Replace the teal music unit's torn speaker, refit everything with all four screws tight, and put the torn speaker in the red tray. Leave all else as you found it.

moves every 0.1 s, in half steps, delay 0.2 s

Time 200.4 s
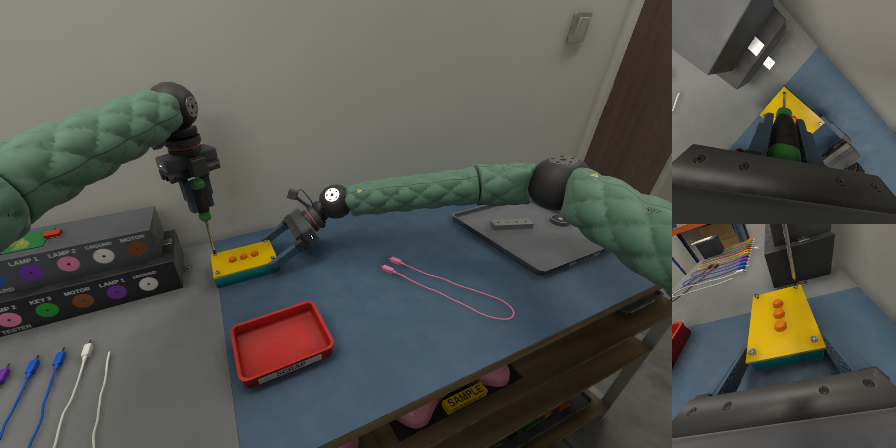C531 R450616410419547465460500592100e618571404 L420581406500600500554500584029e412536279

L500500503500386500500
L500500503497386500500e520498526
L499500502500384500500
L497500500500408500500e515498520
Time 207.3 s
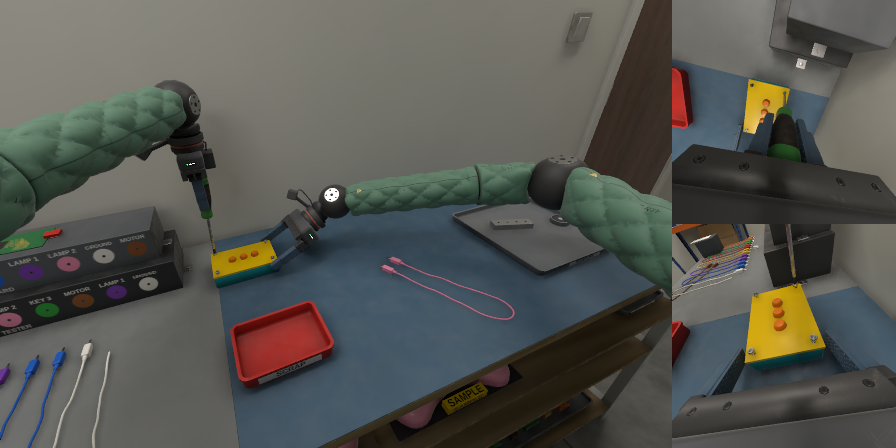C531 R450617410419547465460500592110e618571404 L420580408500600500460500592029e414532280

L498498493498614499500e503528515
L496498492498618499500
L496496492500618500500e503524515
L495496493500618500500e506520515
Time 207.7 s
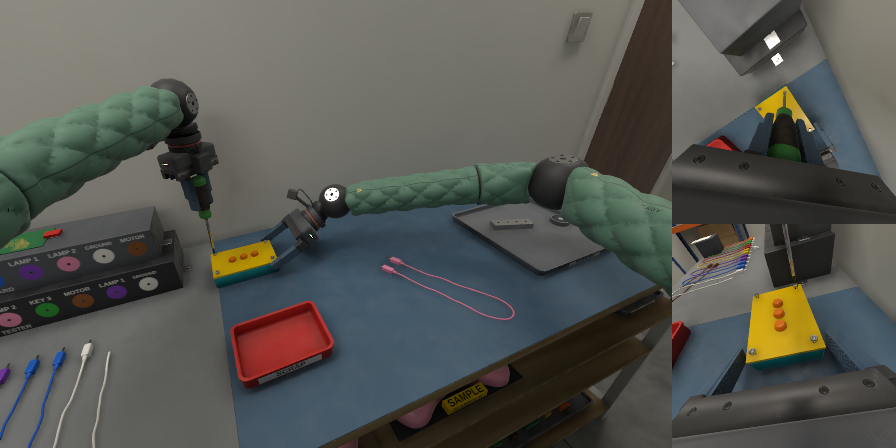C531 R450616410419547465460500592110e618570404 L420580406500600500549500587029e412536279

L495496493500612500500e506520518
L495496496500610500500e506524518
L494498498500612500500
L493498499500610500500e509522520
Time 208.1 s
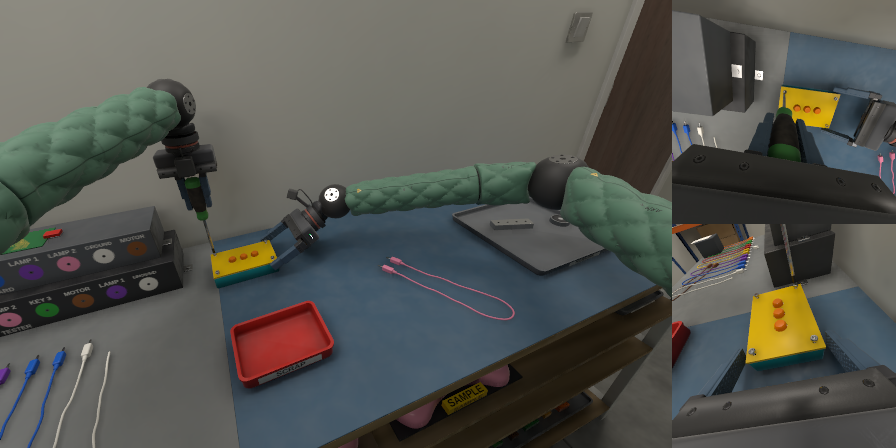C531 R450616410419547465460500592110e618570404 L419579405500600500598500521029e411538279

L494496501500610500500
L496496502500610500500e513516523
L498496503500610500500
L496496505502610501500
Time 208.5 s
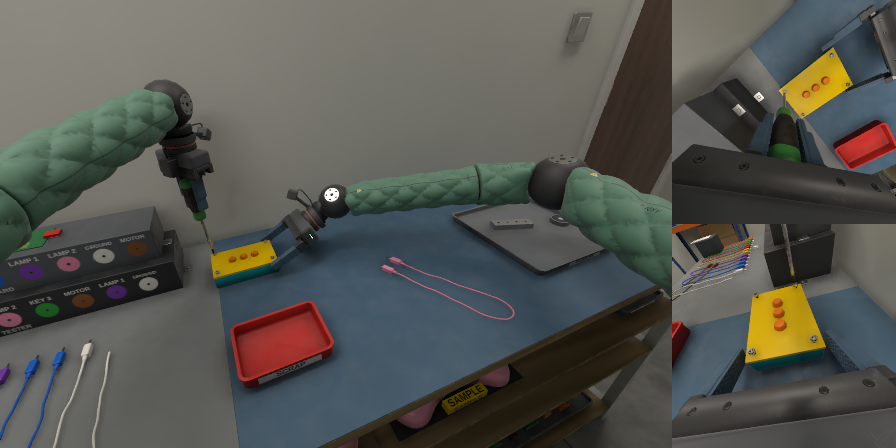C531 R450617410419547465460500592110e618570404 L417579405500600500583500445029e410541279

L498498503502610501500e511520524
L499498504500610500500
L502494504500614500500e516514525
L505496504500616500500
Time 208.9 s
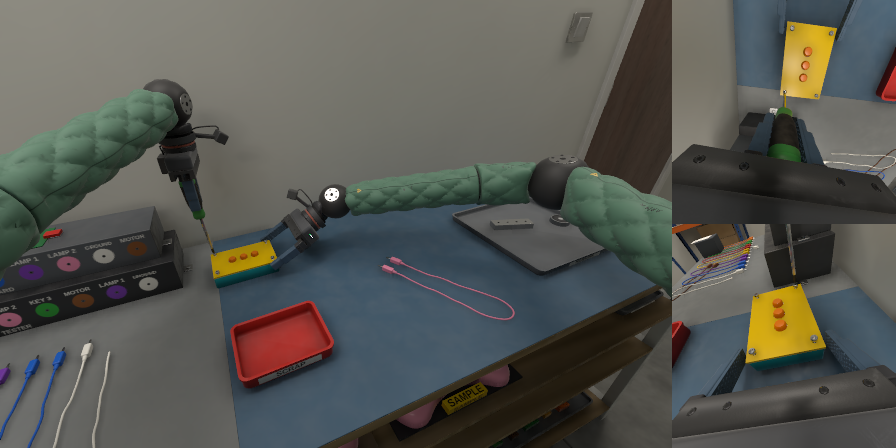C531 R450617410419547465460500592110e618570404 L416580407500600500519500402029e411543280

L505498504500614500500e514518524
L506506505500616500500
L504508501
L500504497500482500500e512506517
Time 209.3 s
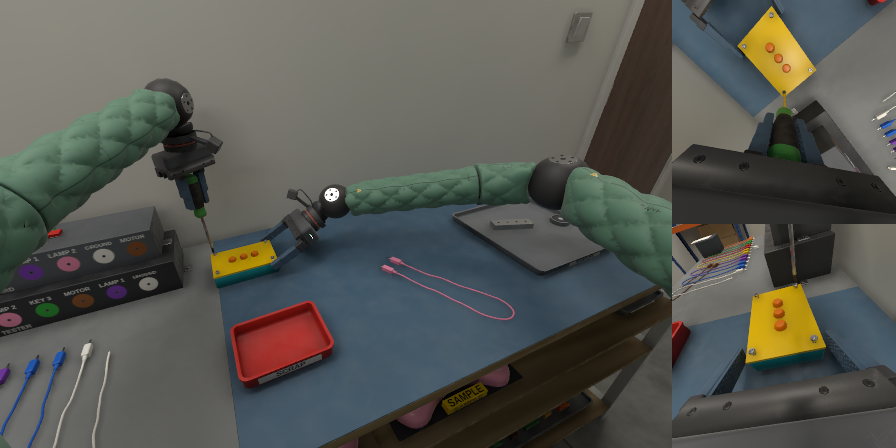C531 R450616410419547465460500592110e618570404 L417580408500600500441500420029e411544282

L495500493500418500500
L496500492500394500500
L497500490502392501500e506502512
L497500490499392502500e508500512
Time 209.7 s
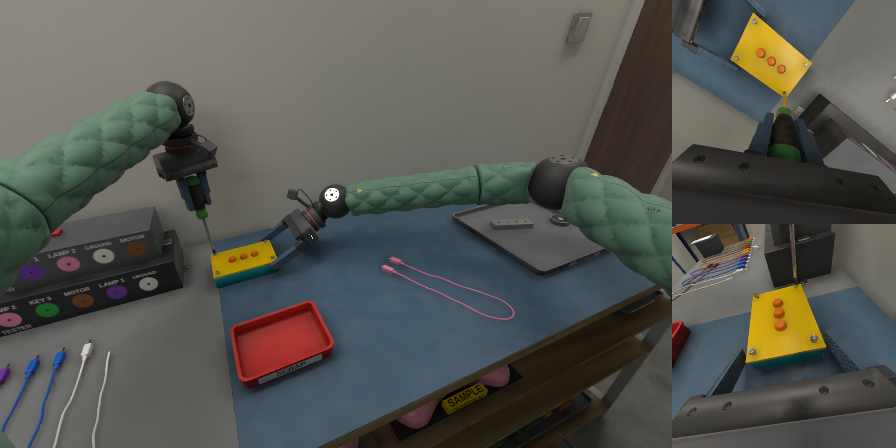C531 R450616410419547465460500592110e618570404 L417581408500600500438500421029e411545282

L499500492499394502500e508502512
L502500491499392502500
L502500491499394502500e508502512
L503500492500394500500e508502512
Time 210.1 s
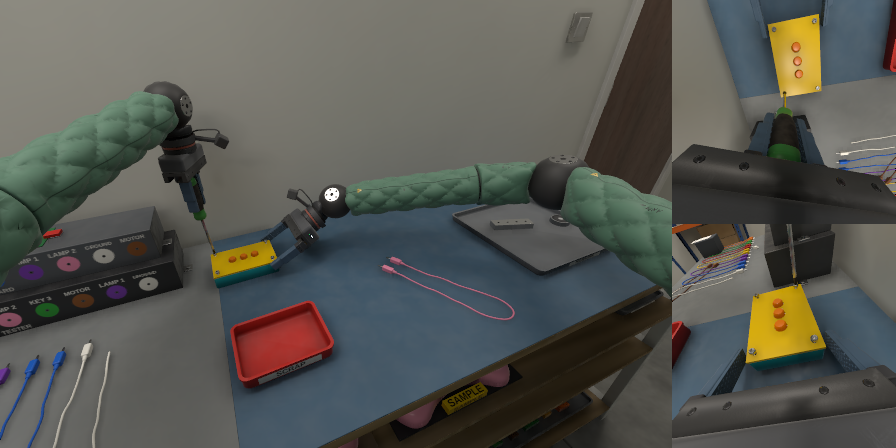C531 R450616410419547465460500592110e618570404 L417581407500600500511500401029e411543281

L503500492500392500500e508502512
L505500494500394500500e510500513
L505500494500394500500e510498516
L507500495500392500500e510502516
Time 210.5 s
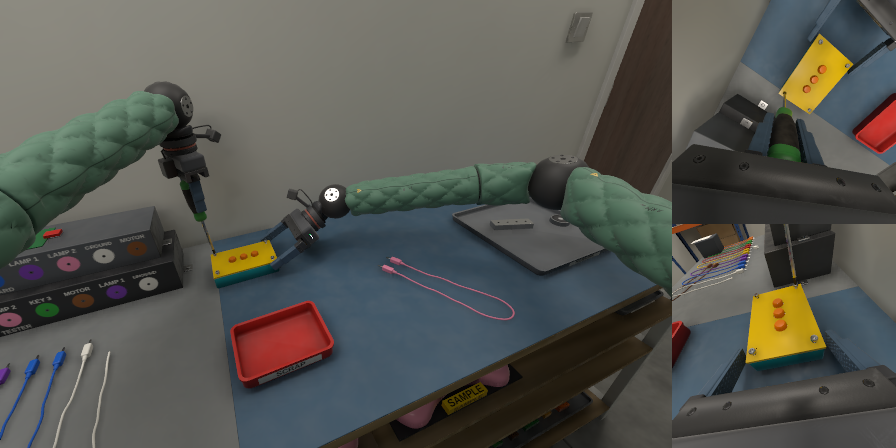C531 R450617410419547465460500592110e618570404 L417580406500600500577500436029e410542279

L505500497500414500500e511504519
L502500497500456500500
hold
L501500496500498500500
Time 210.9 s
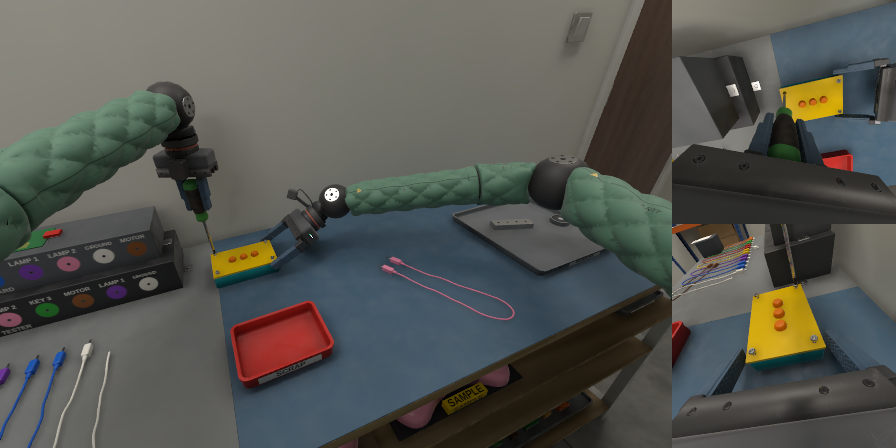C531 R450616410419547465460500592110e618571404 L418580405500600500600500501029e410539279

hold
hold
L502500497500476500500
L502500497500452500500
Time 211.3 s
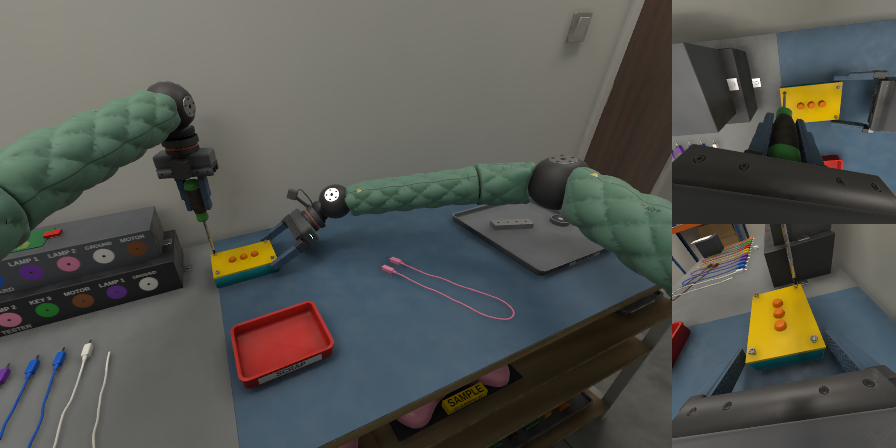C531 R450617410419547465460500592110e618570404 L419580405500600500600500508029e410539279

L504500498498440499500
L504500498498440499500e513502518
L504500498500438500500
L504500498500440500500
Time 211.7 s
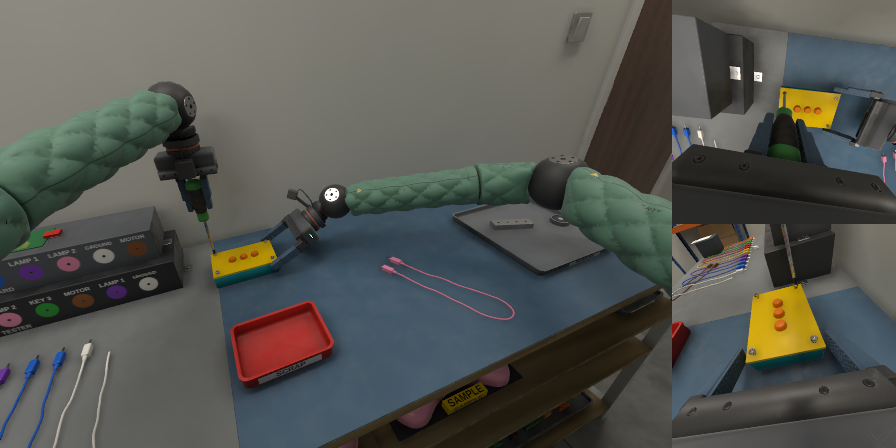C531 R450616410419547465460500592110e618570404 L419580405500600500594500534029e410539279

L504500498498440499500
L503500500498440499500e515502522
L503500500500440500500
L503500500500438500500
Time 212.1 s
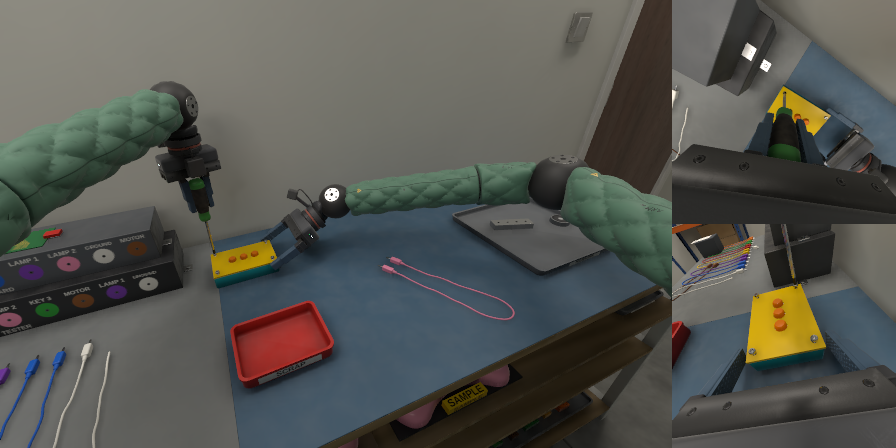C531 R450616410419547465460500592110e618570404 L420580406500600500571500571029e411537279

L503500500500440500500
L502500501500440500500e514506521
L502500501500440500500
L502500501500438500500
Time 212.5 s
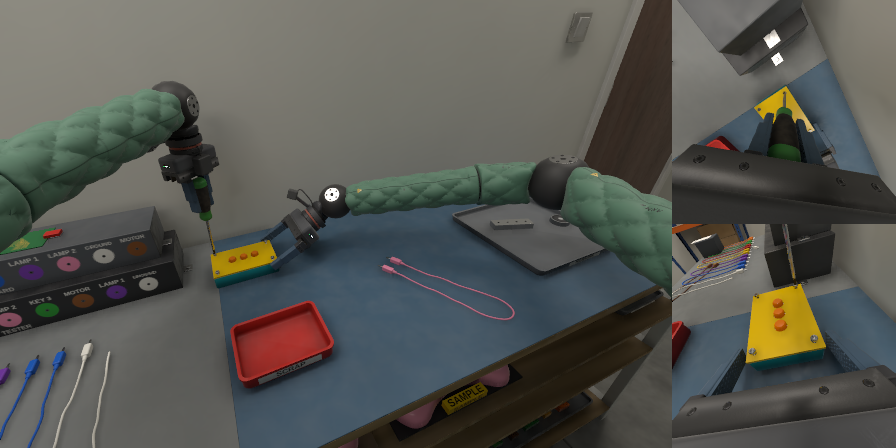C531 R450616410419547465460500592110e618570404 L420580406500600500534500594029e412536279

L502498501500438500500e515504522
L499498502500440500500
L499498502500440500500
L497498500500440500500e514504521
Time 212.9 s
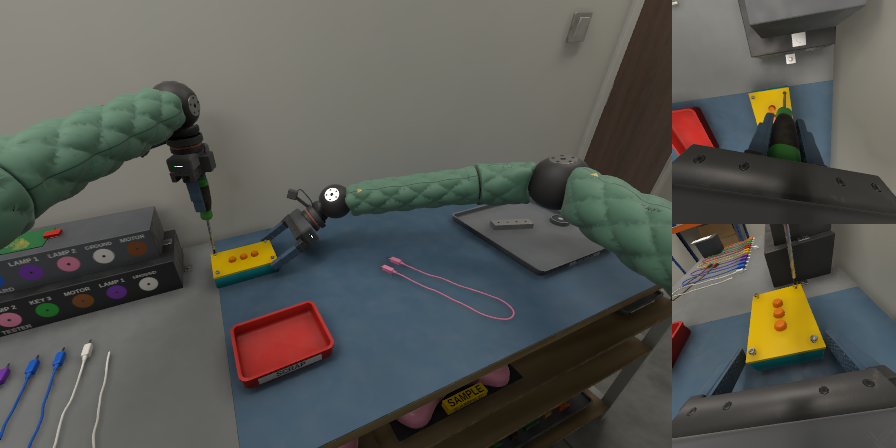C531 R450617410419547465460500592110e618571404 L420580407500600500492500600029e413534280

L498498499500438500500
L498498499500440500500
L498498499500440500500e514504521
L498498499500442500500
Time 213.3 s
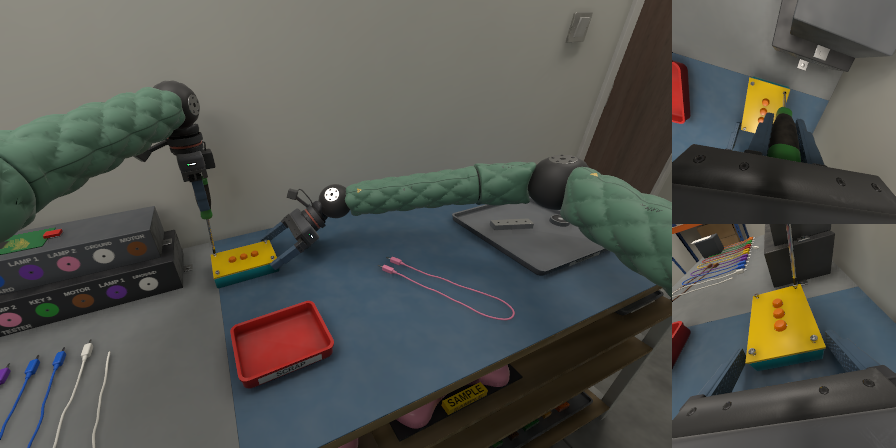C531 R450616410419547465460500592110e618570404 L420580408500600500450500587029e414533280

L498498499500440500500
L498498499500444500500
L498498499500464500500
L500498497500486500500
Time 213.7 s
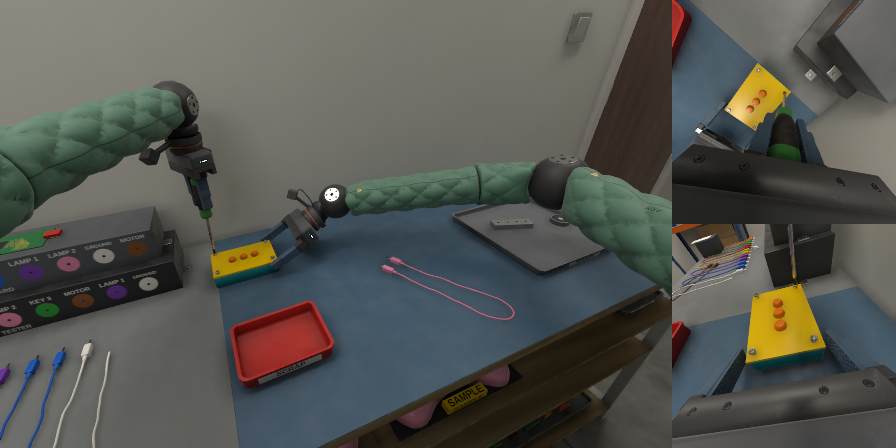C531 R450616410419547465460500592110e618570404 L419580408500600500418500558029e414531280

hold
hold
hold
hold
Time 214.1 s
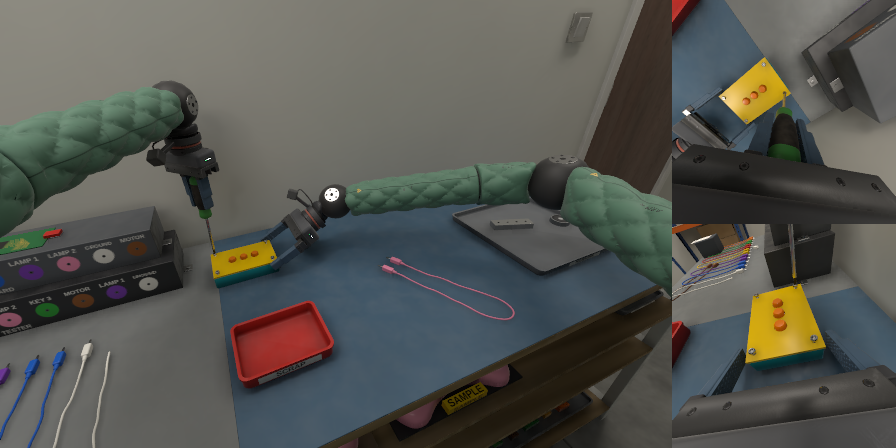C531 R450616410419547465460500592110e618570404 L419580408501600500410500544029e414531280

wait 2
L501496498499508502500e515508522
L501494498499514502500e515508522
L501490498500516500500
L500482497500512500500
L499460494500508500500
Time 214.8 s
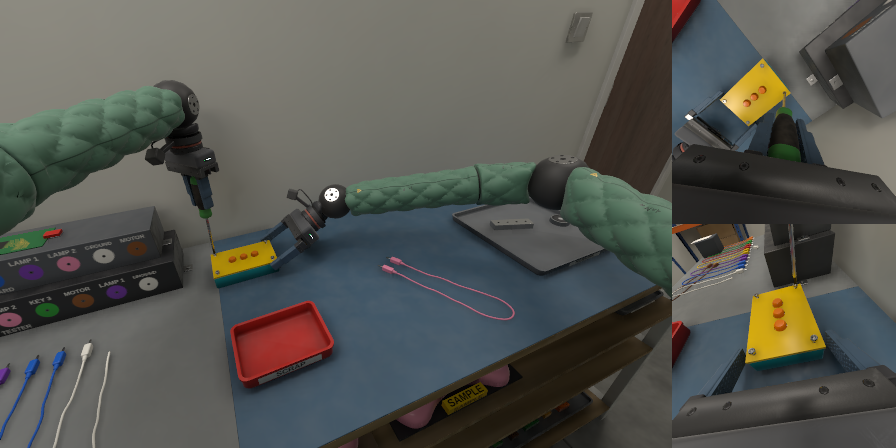C531 R450617410419547465460500592110e618570404 L419580409500600500413500549029e415530281

L500436490500506500500
L498424470500516500500e507480498
R500492497 L496428448500530500500e492480475
R489470491 L489448414500550500500e465492444
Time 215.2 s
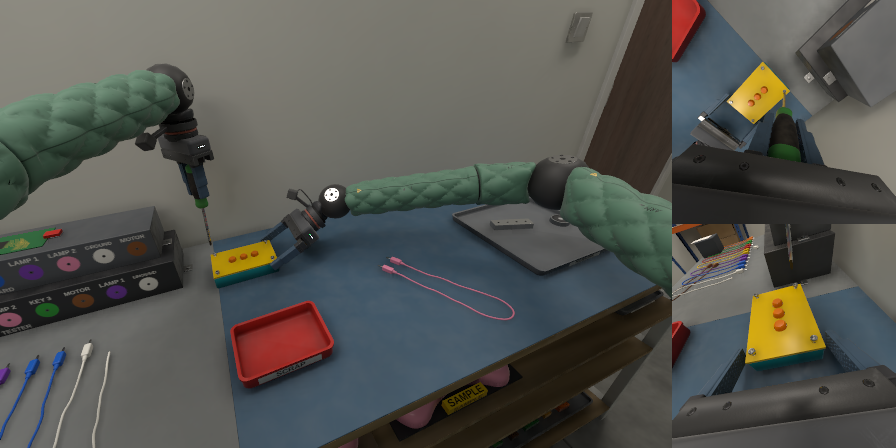C531 R450617410419547465460500592110e618570404 L419571407500600500417500555029e416528280

R476448486501500498500 L485468388500566500500e447506419
R467440484503500492500 L481484370500578500500e438516402
R470450483508500483500 L482488365498580499500e440524399
R476468488512500472500 L483490364498582499500e446526398
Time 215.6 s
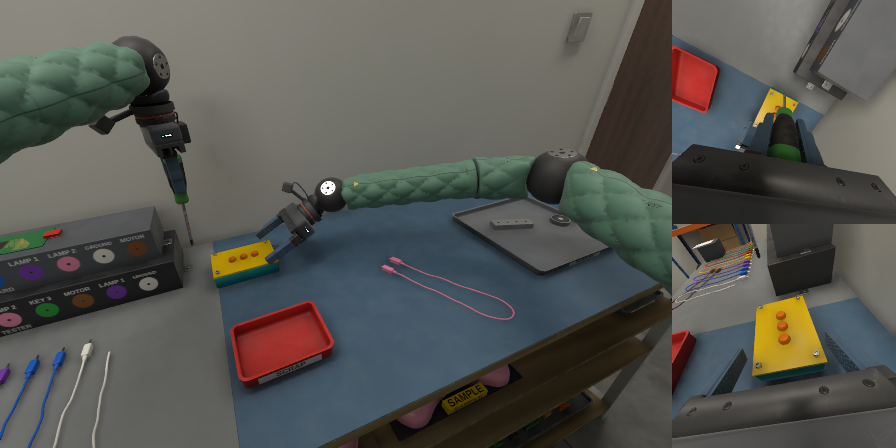C531 R447610409420548465460500592110e616567404 L417562389499600500444499583029e408523265

R482486491517500462500 L484490362498584499500e451530394
R486498492519500457500 L486490364498584499500e457534397
R488500493520500452500 L487490372498578499500e464534404
R489502494520500452500 L491492396498564499500e475528426
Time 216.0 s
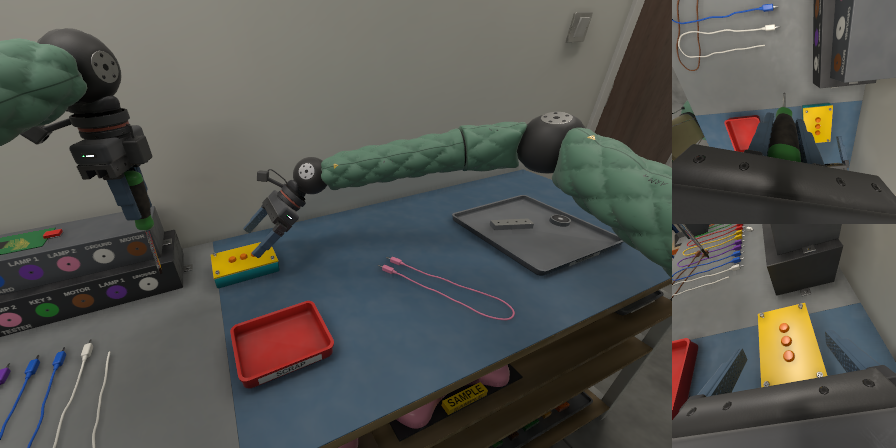C531 R442605406432567470460500592110e605548401 L413561361500600501500499600029e396527240

R491500495521500451500 L493494423497548500500e484522449
R492500497521500451500 L500496459497526500500
R491498495521500451500
R494498495520500452500 L504496498
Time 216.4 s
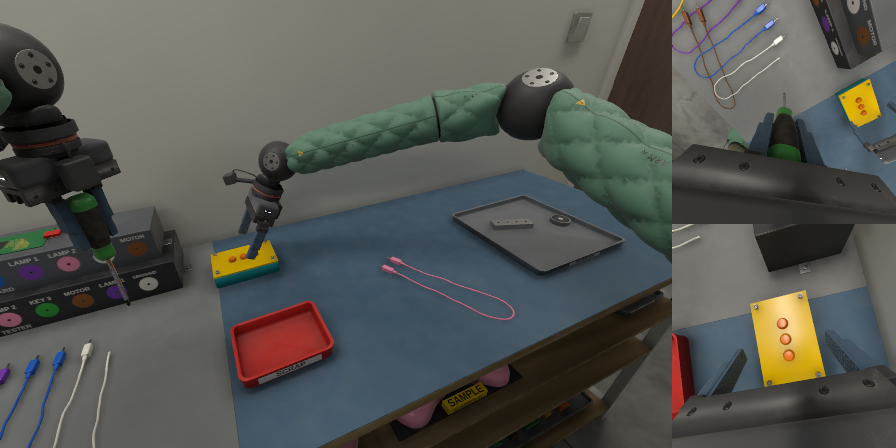C531 R440606405459590482460500592110e587528392 L411560341500600500541500591029e390532221

R494496495519500454500 L503496500500500500500
R495494493516500464500
R498494493511498473500
R501496498507498485500
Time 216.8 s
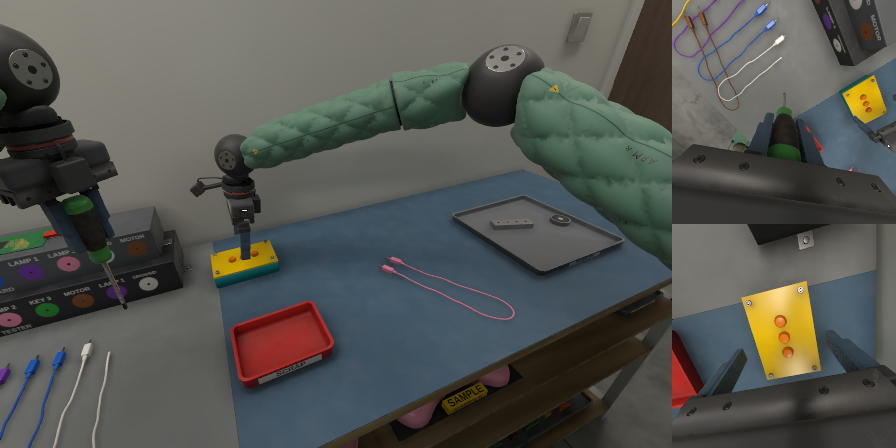C531 R437606405491599495460501592110e565518380 L411560341500600500542500591029e390532219

hold
R503498500
hold
hold
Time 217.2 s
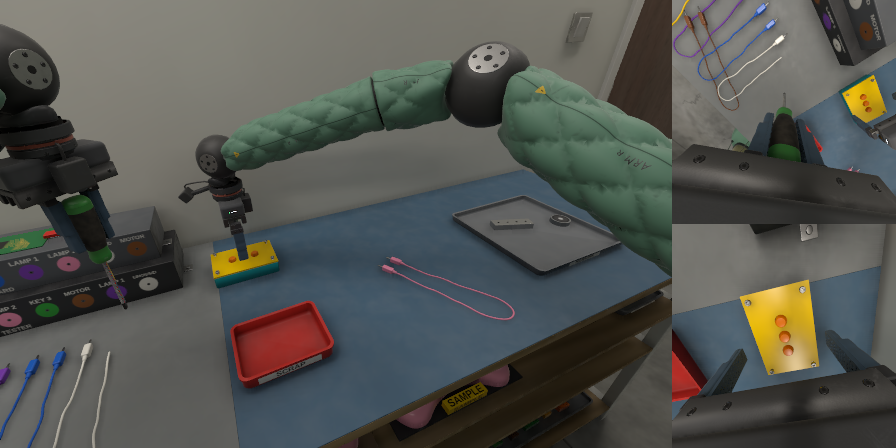C531 R437606404500600499460501592110e557517375 L411560341500600500542500591029e390532220

hold
R504498501
L504494501
hold
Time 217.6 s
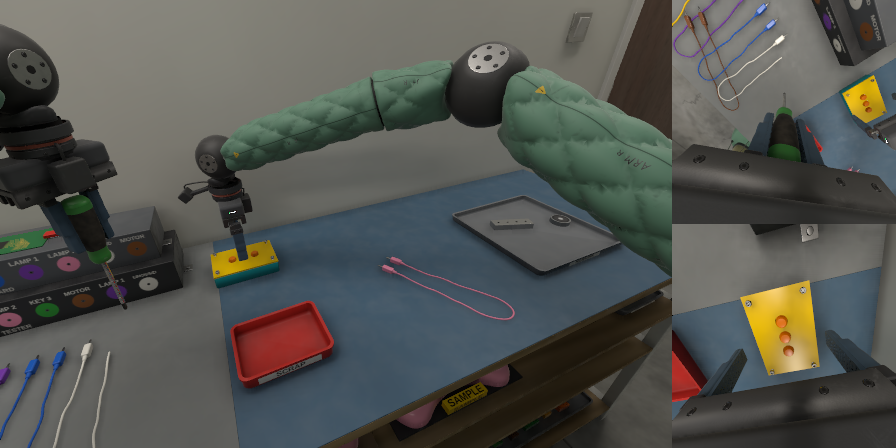C531 R437606404500600500460501591110e557517375 L411560341500600500542500591029e390532219

R504498498
L504496498
hold
hold
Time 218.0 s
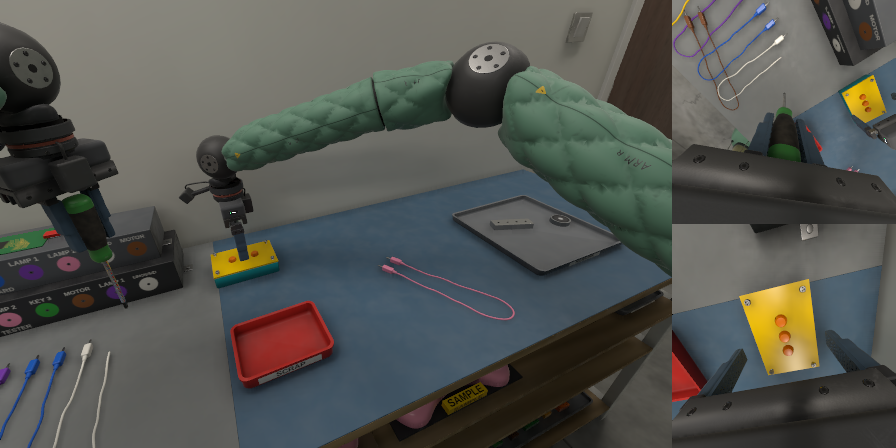C531 R437606404500600499460501591110e557517375 L411560341500600500542500591029e390532220

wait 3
R504516501
R504536501
R504546501e484562520
R503538500
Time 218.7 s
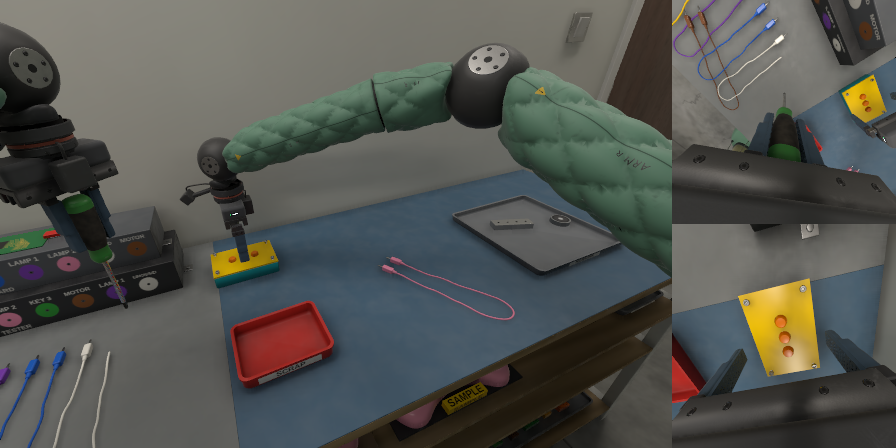C531 R437608404500600500460500591110e557518375 L411560341500600500542500591029e390532220

R503522500500502500500
hold
hold
R503496500
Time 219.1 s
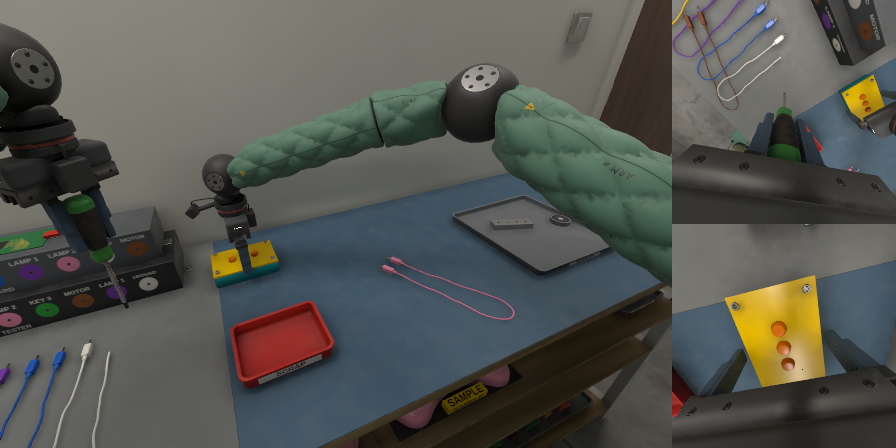C531 R437616405500600499460501592110e557524378 L411560341500600500542500591029e390532220

hold
hold
hold
R504496501
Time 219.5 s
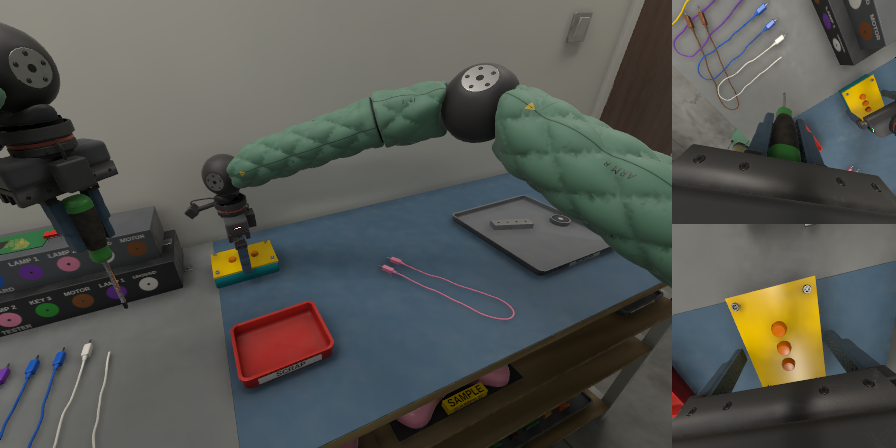C531 R437615405500600499460501592110e557524378 L411560341500600500542500591029e390532220

hold
hold
hold
hold
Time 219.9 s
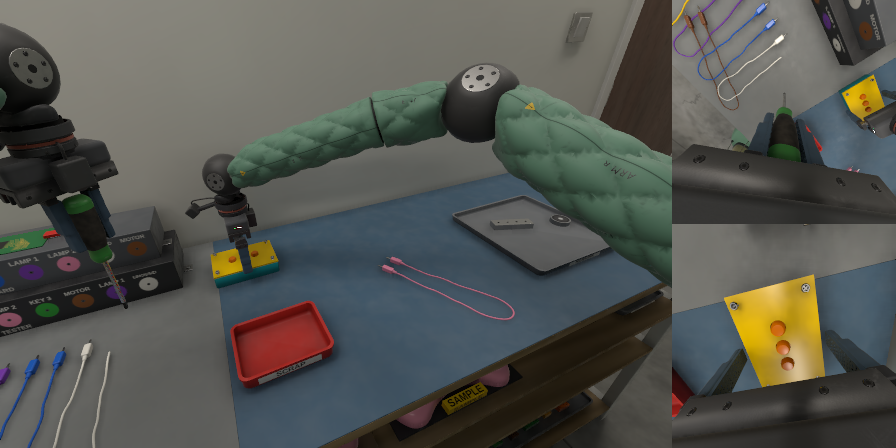C531 R437615405500600499460501592110e557524378 L411560341500600500542500591029e390532220

R501496498500500500480
hold
hold
hold
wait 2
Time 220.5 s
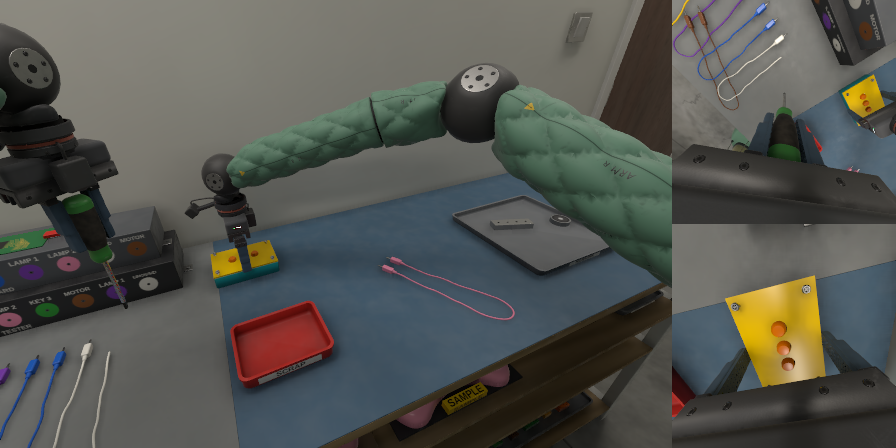C531 R437615405500600499460501592099e557524378 L411560341500600500542500591029e390532220

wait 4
R504496498
hold
hold
hold
R502494497
R502492497
R503488500
R503488500
R503488500
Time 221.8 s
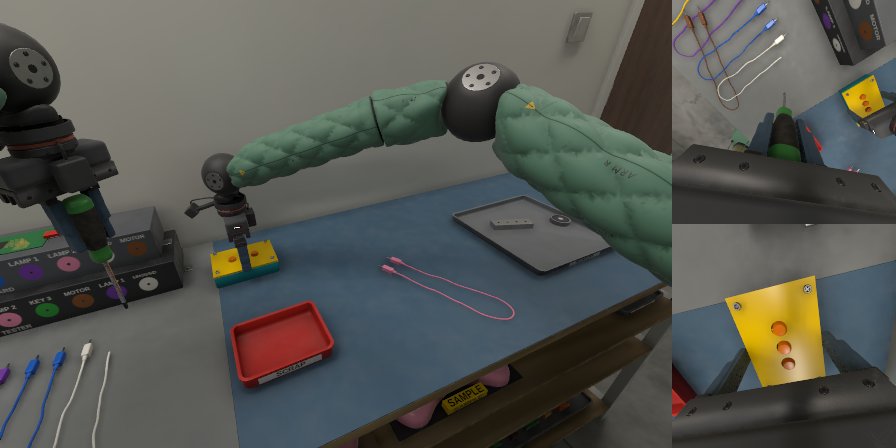C531 R437615404501600499460501592099e557524378 L411560341500600500542500591029e390532220

R503488500
hold
hold
hold
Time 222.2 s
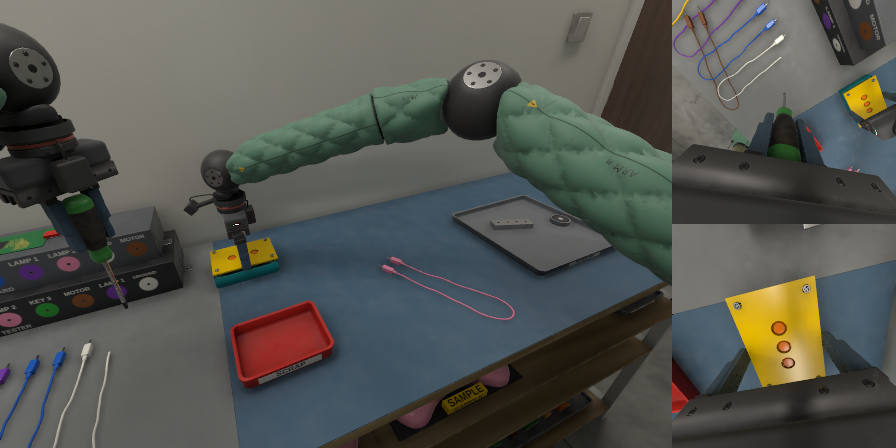C531 R437613405501600499460501592099e557523378 L411560341500600500542500591029e390532220

R504474498
R508450499
R519438502
R532444505
R554458510
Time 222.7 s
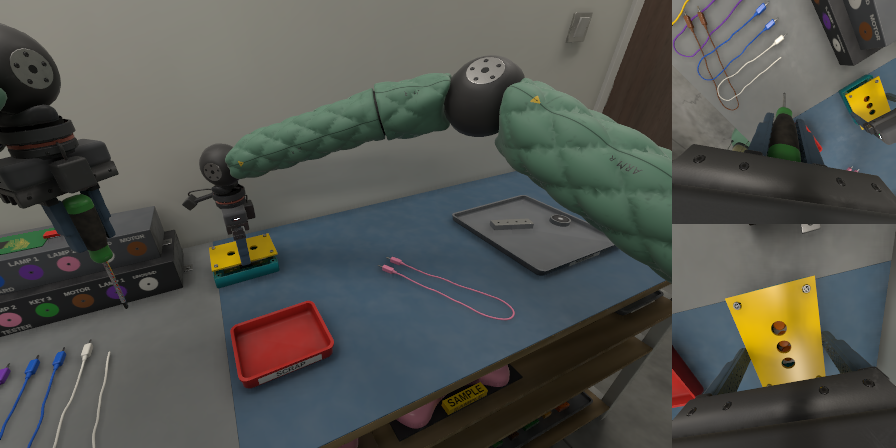C531 R438608405500600500460501592099e559521377 L411560341500600500542500591029e390532220

R574474513e550486517
R595488519e567486522
R605494520e576490527
R611496522e583494528
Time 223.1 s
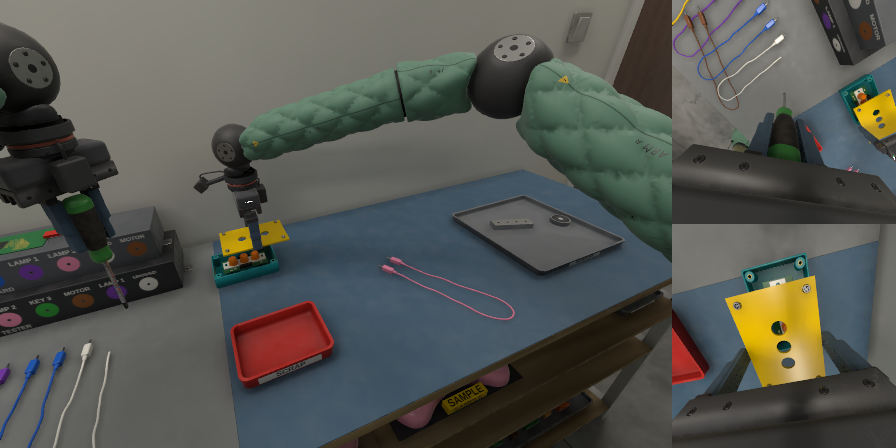C531 R448600407500600500460500592099e569514380 L411560341500600500542500591029e390532220

R612496520e584496523
R610496519e581500521
R611496522e590518528
R611496522e596534533
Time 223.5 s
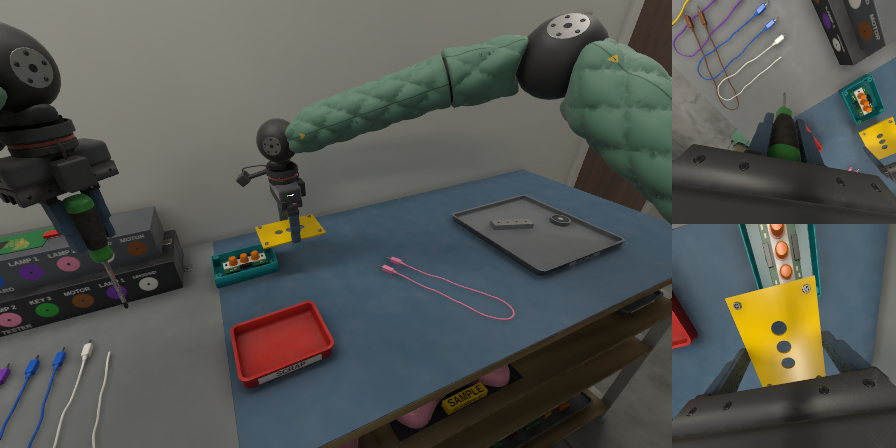C531 R469600411500600500460500592099e590509384 L411560341500600500542500591029e390532219

R613498521e597530526
R611496522e588516514
R612496520e589516510
R609498518e596542518
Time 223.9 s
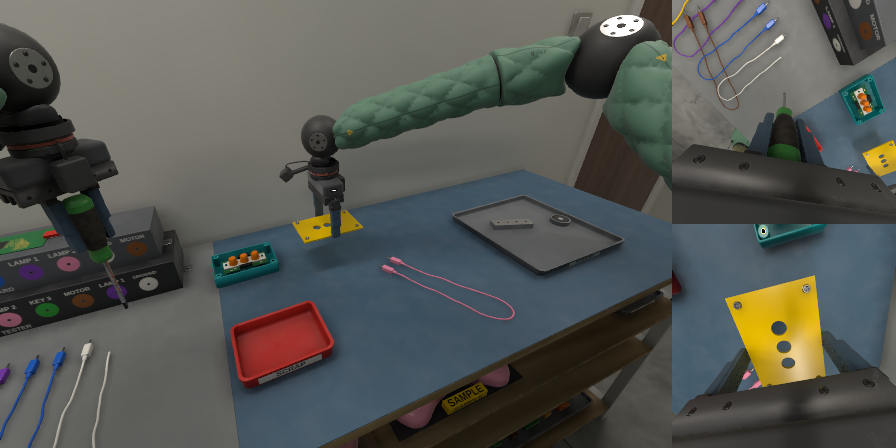C531 R489600415500600500460500592099e612511389 L411560341500600500542500591029e390532219

R609496520e596548515
R611498525e592534504
R611498522e586522495
R607496519e585526493
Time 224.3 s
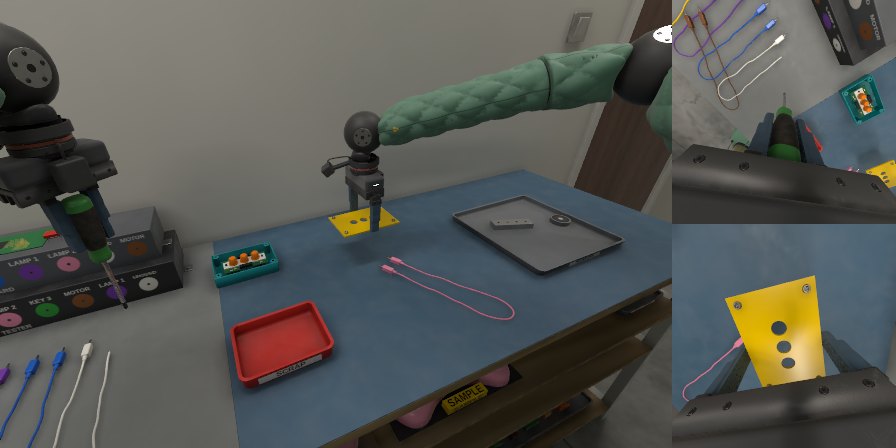C531 R515600421500600500460500592099e636516391 L411560341500600500542500591029e390532219

R607496519e591552498
R612496520e591558495
R611498522e585544486
R609498520e580532480
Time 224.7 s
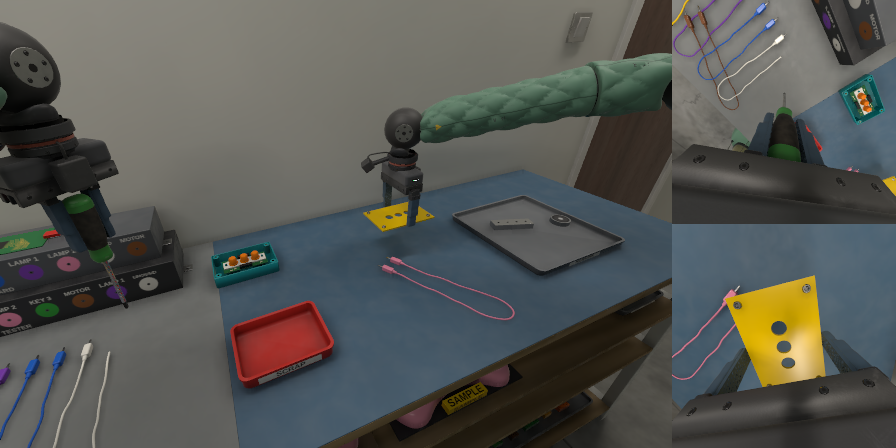C531 R538600425500600500460500592099e658522389 L411560341500600500542500591029e390532219

R609498520e577530477
R607496519e576536476
R612496520e577558477
R612498520
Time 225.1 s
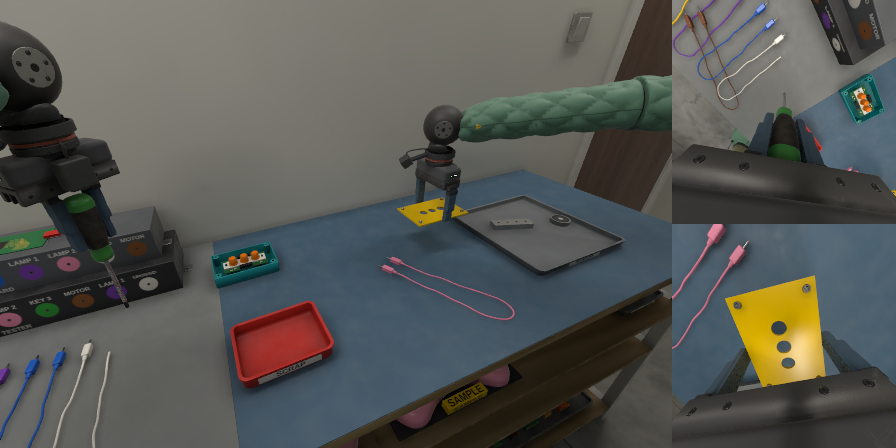C531 R560600430500600499460501592099e678530384 L412559341500600500542500591029e390532219

R609498520
R609494520
R606494518
R606496518e553534466
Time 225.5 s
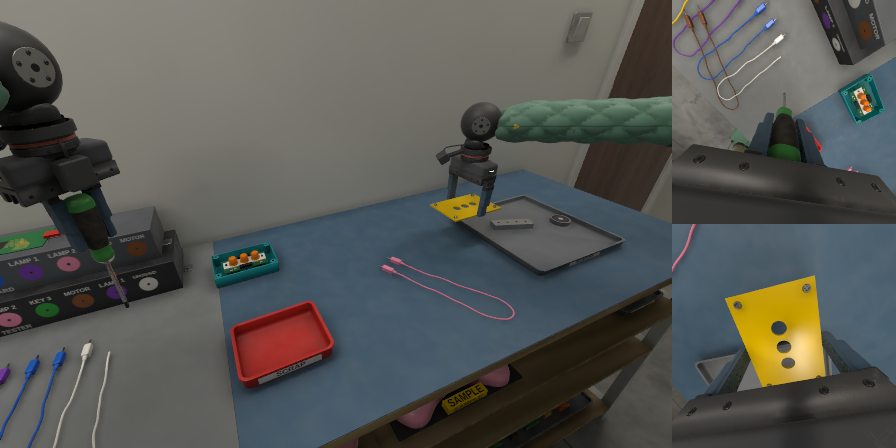C531 R584600435500600499460501592099e696541377 L412560341500600500542500591029e390532219

R607498519e553532463
R596502518e543532468
R586508515e533530475
R561524510
